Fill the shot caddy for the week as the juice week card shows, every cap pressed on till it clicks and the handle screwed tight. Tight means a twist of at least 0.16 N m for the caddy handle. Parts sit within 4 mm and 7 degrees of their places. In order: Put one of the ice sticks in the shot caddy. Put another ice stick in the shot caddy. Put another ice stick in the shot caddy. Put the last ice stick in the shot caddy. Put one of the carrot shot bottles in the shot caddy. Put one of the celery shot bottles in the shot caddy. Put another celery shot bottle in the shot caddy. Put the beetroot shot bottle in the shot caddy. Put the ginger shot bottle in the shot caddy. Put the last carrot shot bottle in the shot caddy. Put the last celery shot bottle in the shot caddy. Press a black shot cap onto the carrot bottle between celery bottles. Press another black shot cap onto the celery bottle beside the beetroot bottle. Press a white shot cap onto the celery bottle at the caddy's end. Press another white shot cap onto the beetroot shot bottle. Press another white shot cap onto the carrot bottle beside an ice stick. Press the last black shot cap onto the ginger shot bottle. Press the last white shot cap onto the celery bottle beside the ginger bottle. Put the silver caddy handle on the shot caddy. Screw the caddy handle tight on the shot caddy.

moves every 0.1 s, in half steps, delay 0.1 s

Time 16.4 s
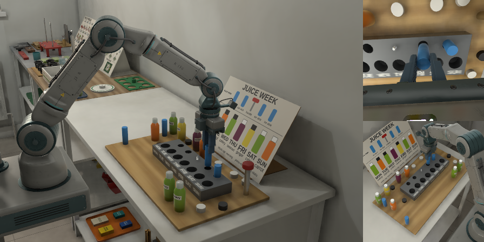C523 R525659555500600501550501413023e448557543

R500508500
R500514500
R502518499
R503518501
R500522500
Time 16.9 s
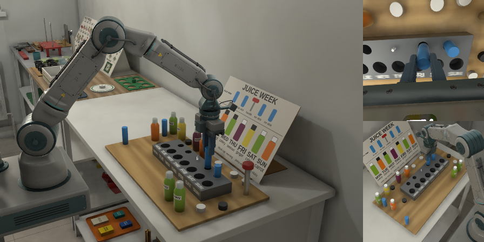C523 R525662555500600501550501413023e449558543

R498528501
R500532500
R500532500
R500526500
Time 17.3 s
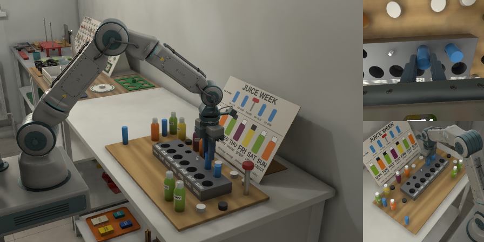C523 R525668555500600501550501413023e451560544

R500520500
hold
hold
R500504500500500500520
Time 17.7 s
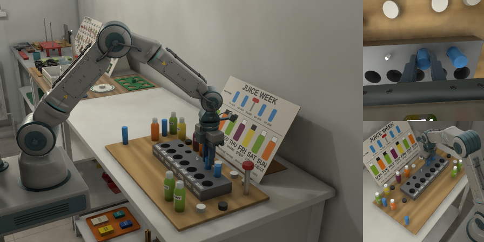C523 R525671555500600501550501413023e452561544

hold
hold
hold
R501494502
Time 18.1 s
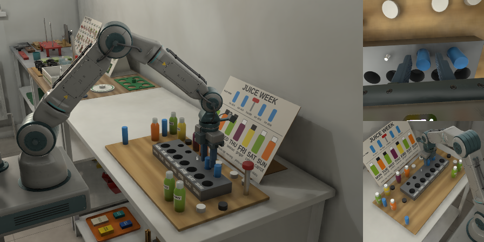C523 R525671555500600501550501413043e453561544

R500476504
R494454511
R483440531
R472442556498502501500
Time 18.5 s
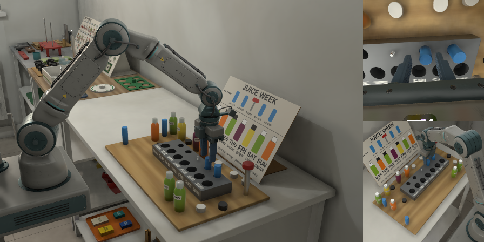C523 R523663558500600501550501413043e449558545

R463454577498502501500
R458466590500504500500
R456476595500506500500
R454484596500506500500
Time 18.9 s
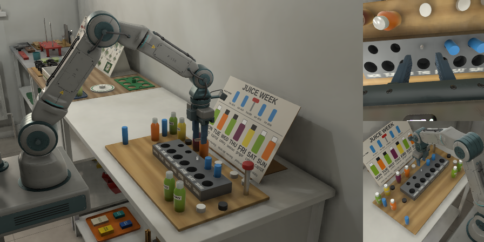C523 R515655575500600501547500412043e441554551

R454490596500506500500
R454492596502508499500
R453496599501508502500
R453498599501508502500
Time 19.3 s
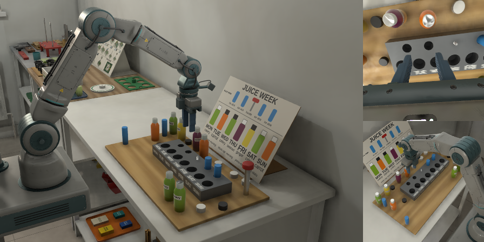C523 R506654595500600501543500410043e436553558

R455500598500508500500
R455500598502508499500
R455502598502506499500
R455504598500506500500
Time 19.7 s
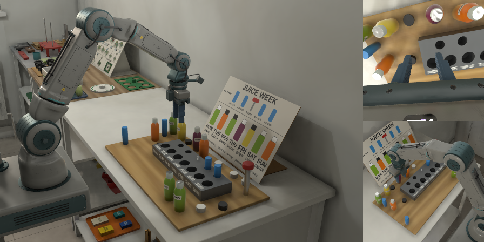C523 R497654613500600501538501408043e434554565

R454508596500506500500
R454510596500506500500
R457516592
R460522585
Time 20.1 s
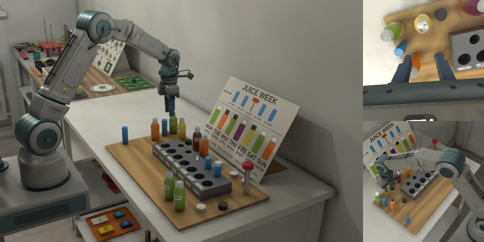C523 R488655633500600500534500406043e432557574

R473528559
R484528533502502499500
R494520511
hold
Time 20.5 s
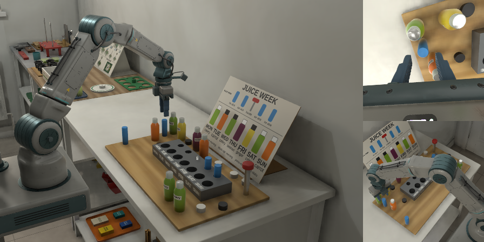C523 R483661644500600500533500406043e432562583

hold
hold
hold
R502510499
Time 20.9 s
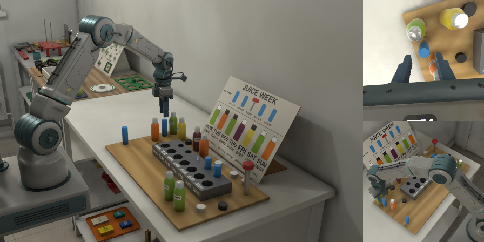C523 R483661644500600501533501406043e432562582

R502524499500498500500
R502540499
R502546499
R502540499
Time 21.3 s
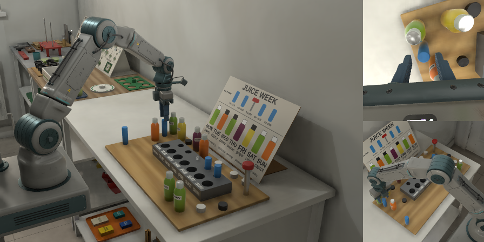C523 R483668644500600501534501406043e434564584

R500528500
hold
hold
hold
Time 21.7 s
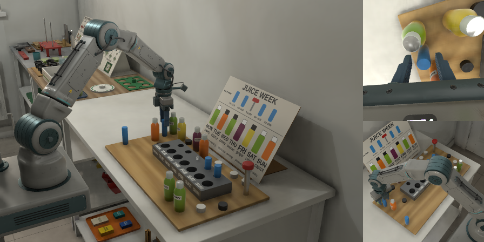C523 R483672644500600501534501406043e435566585

hold
R500500500500500500460
R500500500500500500460
R500500500500500500469
hold
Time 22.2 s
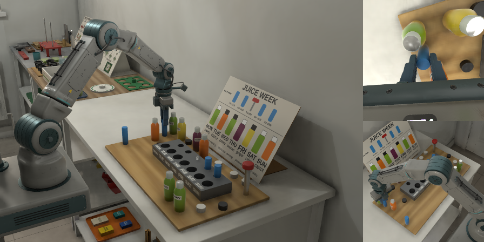C523 R483672644500600501534501406023e435566585

R499496498
R499476498
R501448497
R502420495
R503404488
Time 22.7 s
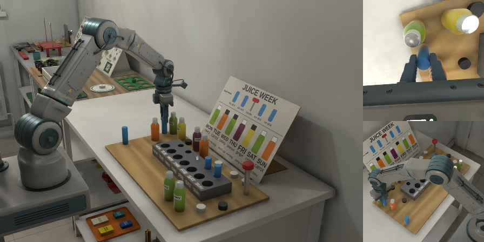C523 R483665643500600501534501406023e433562582

R509400475
R516410461
R525438441
R532466423
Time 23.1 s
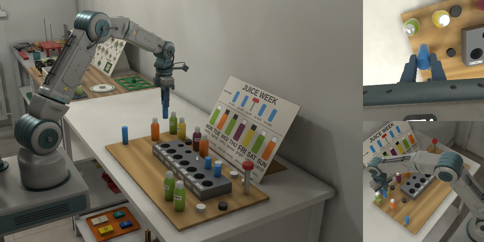C523 R486646637501600501534501406023e429555574

R537496410
R540514405
R541530402
R540538405
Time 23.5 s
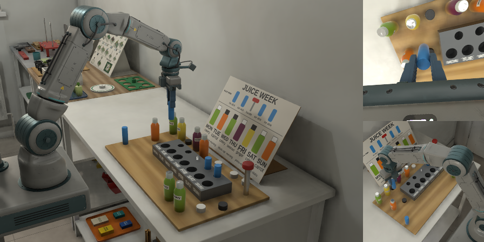C523 R493646619500600501534501406023e430552566

R537544410
R534548422
R523546447
R513540470
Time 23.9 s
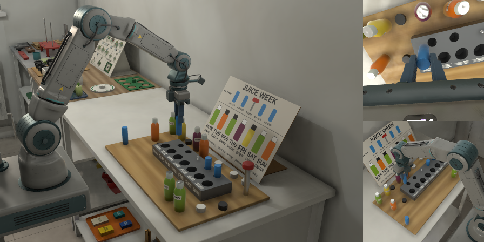C523 R500654603500600501534501406023e433552562

R504522489
hold
R499500498
hold
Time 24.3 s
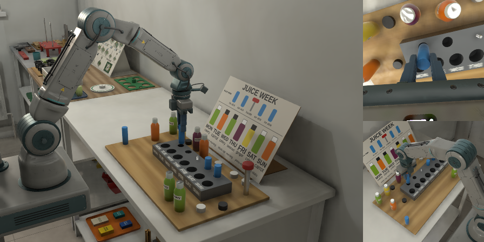C523 R502659599500600501534501406023e436553561

hold
hold
R496506502
R494512502
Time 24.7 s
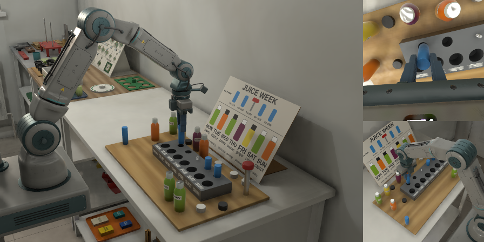C523 R501659599500600501534501406023e436553561

R496516502
R500518500501500502500
R500522500
R500528500
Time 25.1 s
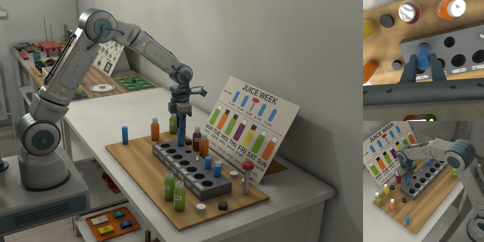C523 R501663600500600501534501406023e437554562

R500532500
R500532500
R500526500
R500518500
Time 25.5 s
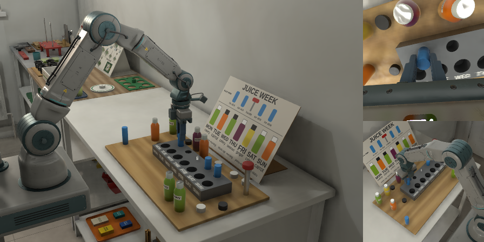C523 R501670600499600501534501406023e440557564

R500510500
hold
hold
R500504500500500500519
hold
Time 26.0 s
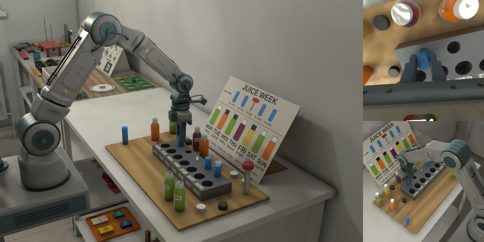C523 R501670600500600501534501406023e440557564

hold
hold
R497486499
R494466502
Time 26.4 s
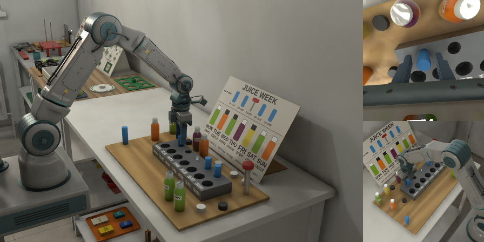C523 R501671600500600501534501406042e440557564

R480452509
R457448516
R435454526498498501500
R419464535500494500500
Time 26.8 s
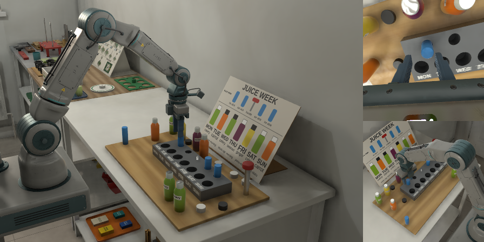C523 R495661602500600501534501406042e432551562

R410476539500492500500
R406484538500490500500
R406490538500488500500
R407494538500488500500
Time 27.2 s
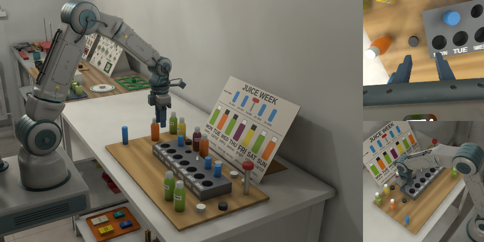C523 R476657610500600501540501408042e421546561

R406498540501488502500
R406502540501490502500
R408506539500490500500
R413512535
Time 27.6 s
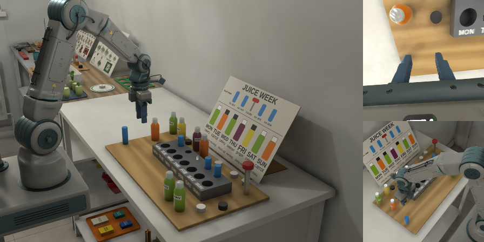C523 R457656618500600501547501412042e413544561

R429518528500496500500
R458524518
R482522508
R493512503
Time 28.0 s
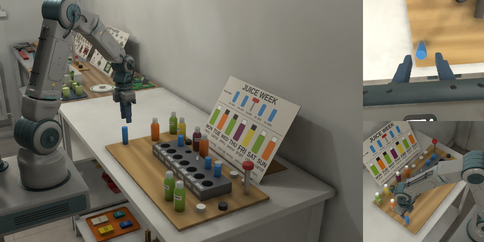C523 R445660623500600501549500413042e411544564

hold
R500500500
hold
hold
